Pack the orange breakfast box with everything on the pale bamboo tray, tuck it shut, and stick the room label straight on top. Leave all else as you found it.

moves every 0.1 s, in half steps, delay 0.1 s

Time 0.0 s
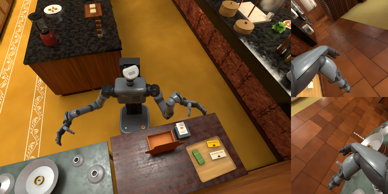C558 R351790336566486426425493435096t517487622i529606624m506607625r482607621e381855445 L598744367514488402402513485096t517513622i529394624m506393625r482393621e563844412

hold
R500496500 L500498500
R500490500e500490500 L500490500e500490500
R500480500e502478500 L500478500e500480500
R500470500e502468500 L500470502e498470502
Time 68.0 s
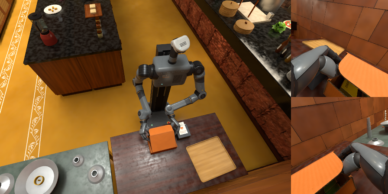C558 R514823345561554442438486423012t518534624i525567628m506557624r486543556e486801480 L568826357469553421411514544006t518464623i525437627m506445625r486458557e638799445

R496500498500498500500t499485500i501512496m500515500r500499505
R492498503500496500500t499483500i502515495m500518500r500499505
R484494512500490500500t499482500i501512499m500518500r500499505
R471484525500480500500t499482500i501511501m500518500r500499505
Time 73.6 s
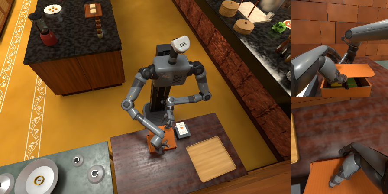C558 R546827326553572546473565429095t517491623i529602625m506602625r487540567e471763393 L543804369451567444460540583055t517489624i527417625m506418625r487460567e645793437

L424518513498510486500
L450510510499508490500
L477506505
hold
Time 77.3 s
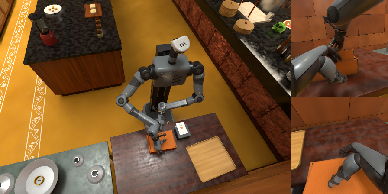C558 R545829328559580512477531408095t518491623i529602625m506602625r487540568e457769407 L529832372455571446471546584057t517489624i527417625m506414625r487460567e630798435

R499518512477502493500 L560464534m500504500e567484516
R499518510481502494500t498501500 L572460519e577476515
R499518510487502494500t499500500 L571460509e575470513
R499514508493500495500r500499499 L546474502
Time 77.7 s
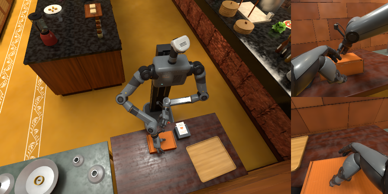C558 R545831329562579496477513403093t515493623i529602625m506602625r487541567e456776416 L543824380455571446471545584055t517489624i527417625m506416625r487460567e647793440

Rt501498500 L514490498500500500500
R500512502
R500512502
Rt501499500r500500499 L500500500
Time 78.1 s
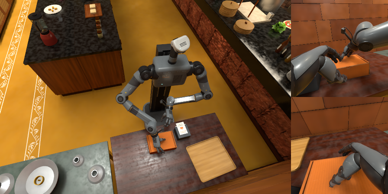C558 R545831329562578495478511403094t515492623i529602625m506602625r487540567e456776417 L547822380455571446471545584055t517489624i527417625m506417625r487460567e649792440

hold
R500506502500498498500t501504501i500496500m500495500r500501500 L504502502500500498500t500496500i500505500m500506500
R500496502494490499500 L509504505499498496500t500490500i499510500m500512500
R500482502488480499500t500506500i500496500m500495500 L515506510495496491500t500490500i499512500m500513500
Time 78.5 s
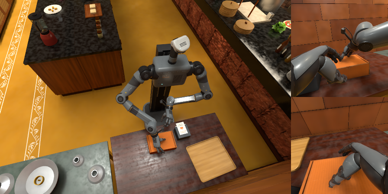C558 R545831330562578495480510403090t517493624i528599625m506600625r487540566e455776417 L548822380455571446471546584051t517487624i527420625m506420625r487460567e650792440

R498466500482472498500i500496500m500495500 L520508515493494489500t500489499i499506499m500506499
R494460499480468500500t500503500i500496500m500495500 L524510519494492487500t500496499i499506499m500505499
R490466499480468502500t500504500i500496500m500495500r500499500 L526512521494492485500t500497500m500503500
R484472498480468502500t500505500i500497500m500495500 L527512524492492485500t500499500i500502500m500502500
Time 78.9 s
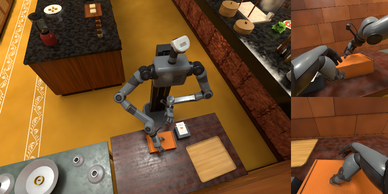C558 R544824330562578498501497400079t517498624i528594625m506594625r487541567e450768416 L553824383464572441471552580030t517476623i526430624m506430624r487460567e651793444

R478476497480468502500i500497500m500495500 L528512522492490485500t501490498i500505499m500505498r500500498
R472482497480468502500t500504500i500496500m500495500 L528512520492490485500t500499500i500499500m500501500r500499500e503502510
R468486498480470502500t500504500m500495500 L528512520492492485500t501492498i500503499m500504499r500500499e503500506
R466490498480470502500t500504500i500496500m500495500 L530512518492492483500t500504501i500498501m500498501r500500501
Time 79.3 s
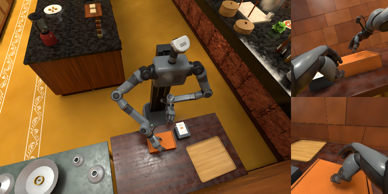C558 R540820330561579500522483404070t517503624i528591625m506589625r487540567e447760415 L558826387475572435472559576021t517471623i525433624m506434623r487460566e651793446

R462494499482468502500t500504500i500497500m500495500 L532512516492490483500
R458494499480466502500t500504500i500496500m500495500 L533510514492490485500i500499501
R458494499480468502500t500504500i500496500m500495500e500466486 L533508512492492485500
R460494499482468502500t500504500i500496500m500495500e501480492 L533508510492492483500
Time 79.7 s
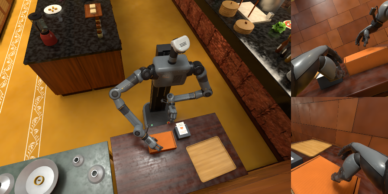C558 R532818329559580502544469416061t517508624i527587625m506583625r487540567e445749411 L566828391488570429475567570026t517474623i525432625m506432624r487460567e652793449

R458494499481468504500t500504500i500496500m500495500e503486490 L533508510492490483500
R458494497479468504500t500504500i500496500m500495500e505490489 L533508508492490485500
R460494497480468502500t500504500i500496500m500495500e508494487 L534508506494492485500
R462496499480468502500t500504500i500495500m500495500 L536508504494492485500
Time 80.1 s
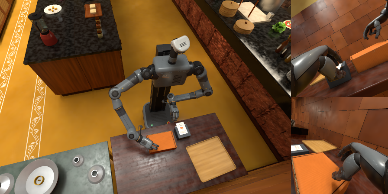C558 R523817329557582503563459434050t517512624i527582625m506576625r487540567e445746410 L573830393501566425479574564026t517475624i525432625m506432624r487460567e653793451

R460494499480468502500t500504500i500495500m500495500 L536508504492490485500
R462494499482468502500t500504500i499494500m500495500 L534506502492492485500
R464494498482470502500t500504500i499494500m500495500 L528504501494494487500
R470496498486474502500t500504500i499494500m500495500 L522504501495494489500e502500514
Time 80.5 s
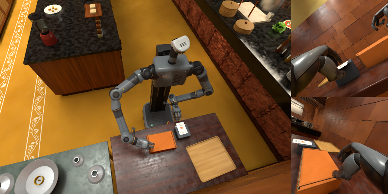C558 R514816329554584504577452458040t517517624i526576625m506570625r487540567e447746407 L581831393513561422484579559026t517475624i525432625m506432624r487460567e655792452

R478498499490482501500t500505500i499494500m500495500 L516504502497496494500e502504520
R490498499494490501500t500505500i499494500m500495500 L510502503499498496500e500504516
Rt500505500i499493500m500495500
Rt500505500i499493500m500495500
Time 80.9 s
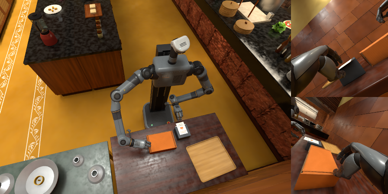C558 R509815329553585504583450474026t517523624i525567625m506563625r487540567e449746405 L585832394519558421487582556026t517475624i525432625m506432624r487460567e656793456

Rt500505500i499493500m500495500
Rt500505500i499493500m500495500
Rt500506500i499493500m500495500 L500500500
Rt500506500i499493500m500495500
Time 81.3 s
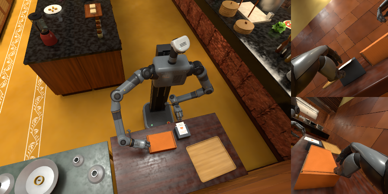C558 R509815329553585504583450474015t517528624i525560625m506558625r487540567e449746405 L585832394519558421487582556026t517475624i525432625m506432624r487460567e656793456

Rt500506500i499494499m500495500
Rt500506500
Rt500506500 L503502488
R498500502t500506500 L507506473
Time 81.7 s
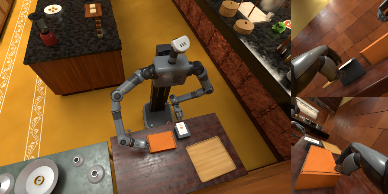C558 R509815329553585504583450474001t517535624i524552625m506552625r487540567e449746405 L585832394519558421487582556026t517475624i525432625m506432624r487460567e656793456

Rt500506500 L510508465
R500500500t500505498i500497499m500497499 L510504467
Rt501513495i499493498m500493497r500501498 L508500469
Rt502517493i499490497m500492496r500500497 L507500473
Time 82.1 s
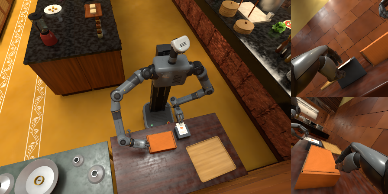C558 R509815329553585504583450474000t517540624i524552625m506551625r487540567e449746405 L587833387519558421487582556026t517475624i525432625m506432624r487460567e656792453

Rt501511496i499493498m500496498r500500497 L504500482
Rt501503499i500498499m500501500r500500497
Rt500501499i500499499r500500497
Rr500500497
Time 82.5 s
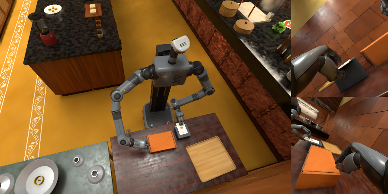C558 R509815329553585504583450474000t517541623i524551625m506549624r487540563e449746405 L588833383519558421487582556026t517475624i525432625m506432624r487460567e656791452

Rr500501498 Lt500498500i500502500m500501500
Lt500494500i499505500m500504500
Rr500501500 Li499506500
Lt500495500i499506500m500505500
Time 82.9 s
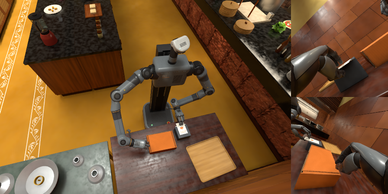C558 R509815329553585504583450474000t516540623i524552625m506550624r487541560e449746405 L588833383519558421487582556020t517471624i525435625m506434624r487460567e656791452

Rr500500501 Lt500496500i499506500m500505500
Rt501504500i500497500 Lt500496500i499506500
Lt500496500i499506500m500505500
Ri500497499 Lt500496500i499506500m500505500
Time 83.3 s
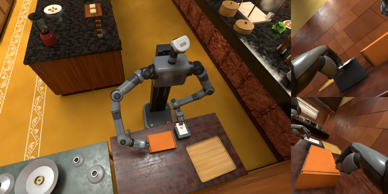C558 R509815329553585504583450474000t517540623i524552625m506550624r487541561e449746405 L588833383519558421487582556009t517466624i524442625m506440624r487460567e656791452

Rt500503499 Lt500496500i500502499m500505500
Rt500502499i500499499r500500501 Lt500495500i500501499m500505500
Rt500502499i500501500m500501500r500499502 Lt500499500m500503500
Rm500500501r500499503 Lt500494498i499506499m500503499
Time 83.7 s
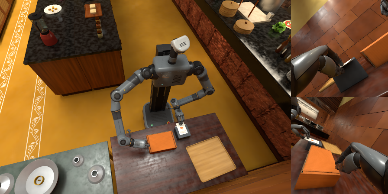C558 R509815329553585504583450474000t516539624i524549624m506550624r487541562e449746405 L588833384519558420487582556004t517465624i524444625m506444625r487460567e656791452

Rt501504499i500501500m500499500 L502502496t501492497i499507498r500500498
Rm500499500r500500501 L502490496m500503498r500500497
Rt501503499i500502500 L503472492t500494498
Ri500502500 L503456490i499506498m500503498r500500497e513486490
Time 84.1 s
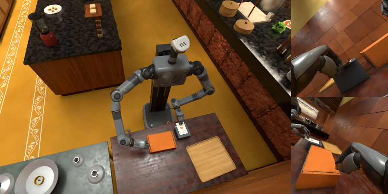C558 R509815329553585504583450474000t516539624i524549624m506550624r487540564e449746405 L588830383519558421487582556000t517461623i524447624m506446624r487460564e657791452

Ri500502500 L501446492t500495499e516484488
Rt501504499i500502500 L501436492t500494498i500506498m500502499r500500498e515482490
L501428490t501493498m500503499r500499498e517482490
Ri500502500 L487432476t501491497i499506498r500499498e500492480
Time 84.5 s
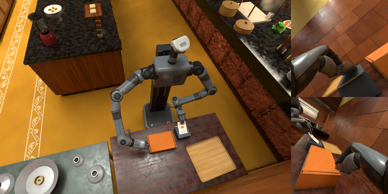C558 R509815329553585504583450474000t516539624i524549624m506550624r487540564e449746405 L588816381519558421487581557000t517460623i524448624m506446624r487459561e661787450

Ri500502500 L463442459i499507498m500504498r500499498e476508467
Ri500502500 L436462444498502500500t501489496r500499498e449522453
Ri500502500 L421486436t502488496i499508497m500505498r500499498e432528447
R498500500t500503499i500502500 L414498431500504500500t502487495i499509496r500499498e422528446
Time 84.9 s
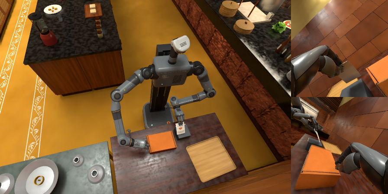C558 R509815329552585504583450474000t516539624i524549624m506550624r487540564e449746405 L577808369519557420488582556000t517460623i524448625m506447623r487458559e652790440

Ri500502500 L412500433m500505497r500499498e420520448
Ri500502500 L413500435500504502500e418512450
R502500500i500502500 L415502433e417506454
Rt501504499i500502500 L415502433500504500500e417500458
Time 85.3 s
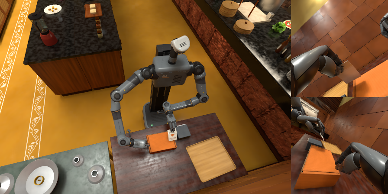C558 R509815329552585504583450474000t516538624i524549624m506550624r487540564e449746405 L560808357517557420489582556000t517460623i524449624m506447623r486457557e638793432

Ri500502500 L415502435502504500500e416494460
Ri500502500 L432502447502504500500
Ri500502500 L452502462
Ri500502500 L474500479
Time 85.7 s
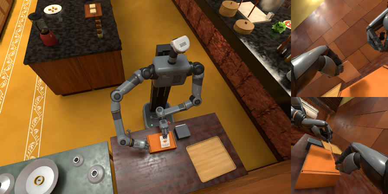C558 R509815329553585504583450474000t516539624i524549624m506550624r487540564e449746405 L544809344516558420490582557000t517460623i524449624m506447623r486457557e621793424

Ri500502500 L493500493500502502500
Ri500502500 L500500500
Ri500502500
Ri500502500
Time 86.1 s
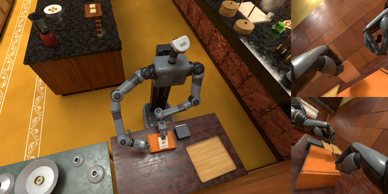C558 R509815329552585504583450474000t516539624i524549624m506550624r487540564e449746405 L542809342515558420490582557000t517460623i524449624m506447623r486457557e617792422

Ri500502500
Rt500503499i500502500
Ri500502500
hold
Ri500502500r500500499
Ri500502500
Ri500502500
Ri500502500
Ri500502500
Ri500502500
Ri500502500
Ri500502500
Ri500502500
Rt501504499i500502500
Ri500502500
Ri500502500
Ri500502500
Ri500502500 Lt502488496m500505498r500500499
Ri500502500
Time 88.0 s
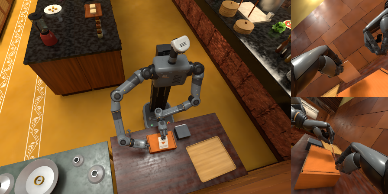C558 R509815329553585504583450474000t516539624i524549624m506550624r487540563e449746405 L542809342515558420490582557000t517460623i524449624m506447623r486457557e617792422

Ri500502500
Rt501503499i500502500
Ri500502500
Ri500502500
Ri500502500
Rt500504499i500502500
Ri500502500
Ri500502500r500501499
Ri500502500 L500514500500498504500
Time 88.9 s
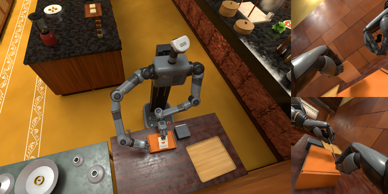C558 R509815329553585504583450474000t515539624i524549624m506550624r487541563e449746405 L542809342515558420490582557000t517460623i524449624m506447623r486457556e617792422

Ri500502500 L500530500499496508500
R514500500t501503499 L499540512503496508500
R531502498 L495540528509498505500
R555510497 L494538532516500504500
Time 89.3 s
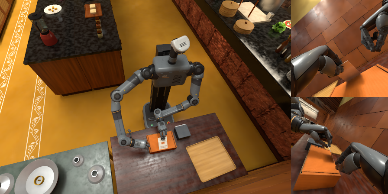C558 R511815328553585504583450474000t516539624i524549624m506550624r487541562e449746404 L541815344514560421485580558000t517460623i524449624m506447623r486457556e615794424

R575518499498500502500t501504499i500502500 L497538526522500505500
R587520501i500502500 L498534516524500505500
R590522503i500502500 L499528510524500505500
R586522506i500502500 L499522506518500502500
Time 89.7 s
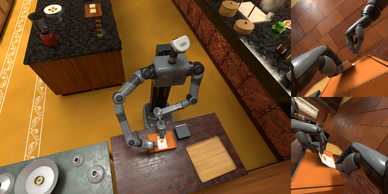C558 R529820328552585504583451475000t516539623i524549624m506550624r487541562e454751400 L540824349511573433482568571000t517460623i524449624m506447623r486457556e614797430

R576524507500500500500i500502500 L500516504512500501500
R554526507 L500508502506500501500e500498496
R530530506
R511530505
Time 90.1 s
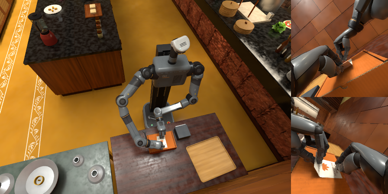C558 R541825329552585504583451475000t516539623i524549624m506550624r487541562e459755398 L540827350511577437482564575000t517460623i524449624m506447623r486457556e614797430

R501530506
R500522504t500504498i500502499m500499499
Rt501512495i500496498m500494497
Rt503520490i499489494m500489493r500500498
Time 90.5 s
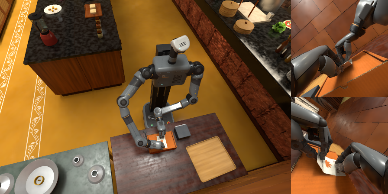C558 R542829330552585504583450475000t516543622i524552625m506551624r487541562e460758398 L540827350511577437482564574000t517460623i524449624m506447623r486457556e614797430

Rt503521490i499488494m500488493r500500497
Rt503521490 Lt502490497i499508497
Ri499488495m500490495r500501497 Lt501496499i500503499m500502499
Rt504521491 Lt500501500i500499500m500499500
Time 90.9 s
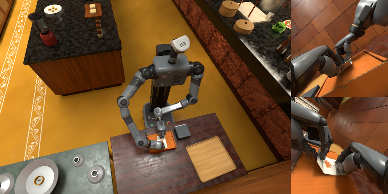C558 R542829330552585503583450475000t516544621i524551624m506549623r487541559e461758398 L540827350511577437482564575000t517461623i524449624m506447623r486457556e614797430

Rr500501498
Rr500501498 Lt500502500i500498500m500498500
Ri499487494 Lt500502500i500497500m500497500
Rt503519491i499488494m500491495 Lt500505500i500495500m500495500r500500501
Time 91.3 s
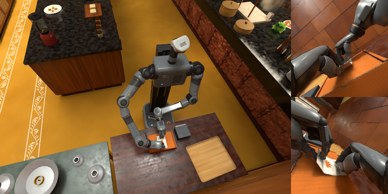C558 R542829330552585503583450475000t516545622i524552625m506550623r486543556e461758398 L540827350511577437482564575000t517463623i524447625m506445623r486457556e614797430

Rt502511495i499492497m500494498r500501498 Lt500509500i501491500m500493501r500501505
Rt501503498i500497499m500498500r500501498 Lt500509500i501492500m500494501
Rt500498500i500499500m500501501r500500499 Lt500508500m500496501r500501505
Rt501501499i500497499m500500501r500499502 L500500498502500500500t500506500r500501505
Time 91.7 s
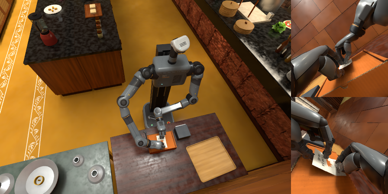C558 R542829330552585503583450475000t516543622i524553625m506550623r486543555e460758398 L540827350511577437482564575017t517471623i525438624m506438624r487458561e614797430

Rt502511496i499492497m500495498r500498504 L500500496514500504500m500499500r500501505
Rt503520491i499487494m500490495r500499503 L500500496528500505500r500501504
Rt503522491i499486494r500500501 L501500494535500506500
Rm500490495r500501499 L501500492537500507500t500500501
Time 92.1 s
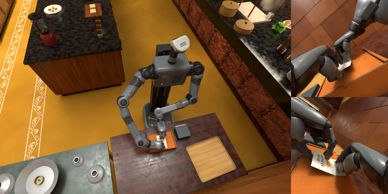C558 R542829330552585503583450475000t516545621i524552624m506550623r487542558e461758398 L540827349509586451480550584021t517474623i525437624m506437624r487459566e614797430

Rt504520491m500490495 L501500492537500507500t500499501
Rt504520491i499486494 L501502494535500506500t500497500
Rm500489495r500500499 L498502504524500505500t500496500
L496500516
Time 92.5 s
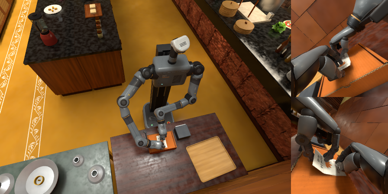C558 R542829330552585503583450475000t516546621i524552625m506550623r486543557e461758398 L540828349505596471478529593019t517473624i525437624m506437624r487460566e611797430

Rt503518491i499487494m500491495 L502496531498500500500e515506510
Rt502510495i499491496m500494497r500501498 L513492540494500499500t500498500
Rt501502499i500496499m500498500r500501498 L515494528494500499500t500499500
Rt500497500i500499500m500501501r500501499
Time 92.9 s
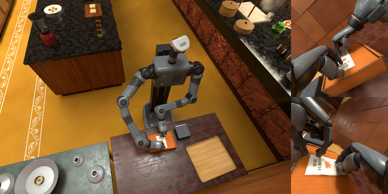C558 R542829330552585503583450475000t516545622i524552625m506550623r486543555e461758398 L542826356504595471478530593016t517470624i525437624m506437624r487460566e614799433

Rt500498500r500499502 L500500498
Rt501506498i500494498m500498500r500498504 L498500498
Rt502515494i499489496m500493497
Rt503521490i499486494m500490495r500500501
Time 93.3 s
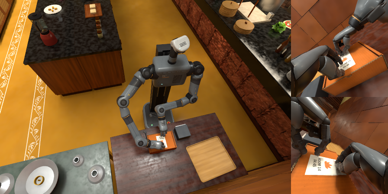C558 R542829330552585503583450475000t516544621i524552625m506550623r487542558e460758398 L542826357505595470478531593016t517470624i525437624m506437624r487460566e615799434

Rr500501499 L502502498
Rt504520491m500490495 L502502496
L500502496
Rt504520491i499486494m500490495r500500499
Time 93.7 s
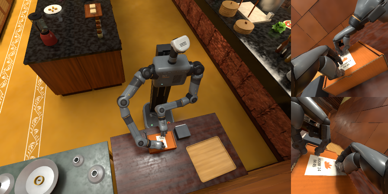C558 R542829330552585503583450475000t516546621i524552625m506550623r486543557e461758398 L542826356505595470478531593016t517470624i525437624m506437624r487460566e615799434

hold
hold
R495510511t503516492i499488494m500491496r500501499 L524496503494500497500
R491510521t502508497i499492497m500495499r500501498 L549490508488502497500
R488512531t501500499i500496499m500499500r500501498 L575484513480502496500
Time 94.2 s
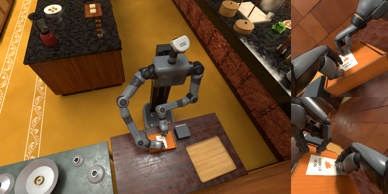C558 R542829331552585503583450475000t516546621i524553625m506550624r486543556e460758398 L545826357506594467479534592016t517470624i525437624m506437624r487460566e617799434

R485512540502500500500t500497501i500498500m500500501r500500499 L591480515477502493500e595494528
R482512548t500497500r500499502 L597478514475504493500e601484529
R480512550i500498499m500499500r500498504 L596478510475504493500e599478532
R480512552t501508497i499494497m500493497r500498505 L590482505477502493500e587476531
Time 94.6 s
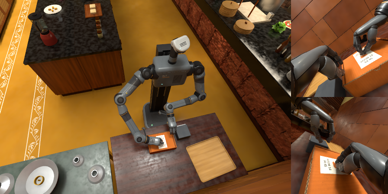C558 R539829339553585503583450475000t516543622i524553626m506553625r486543556e454757403 L565821359508587451483550585016t517470624i525437624m506437624r487460566e636798440

R482512552t503517493i499489495m500488494r500499503 L578484502481502494500e575472527
R482512550t504521490i499487494m500486492r500501500 L564488500484502496500e558474523
R484512546t504520491i499487494r500501498 L548492500488500497500e542478519
R504510535 L532494500490500497500
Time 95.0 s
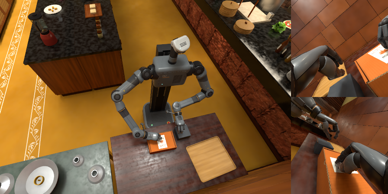C558 R535830349553585503583450475000t515546620i524552625m506552624r487542559e448755410 L581817359510579440486561578016t517470624i525437624m506437624r487460566e652792446

R527510525r500501498 L520496498
R542510515t505519492i499486494m500488494 L510500497498500500500
R546508502
R537508476t503515493i499488495m500490496r500500498 L502502498
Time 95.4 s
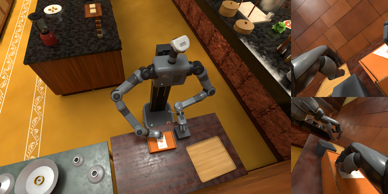C558 R542830353552585503583450475000t516547621i524553625m506551623r486543557e448756410 L584816359511577437487564575016t517470624i525437624m506437624r487460566e657790448

R524508451t502508496i499492497m500494498r500501498
R514508433t501500499i500496499m500498500r500501498e540504456
R513508427t500496501i500498500m500500501r500501500
R511508427t500497500r500499502
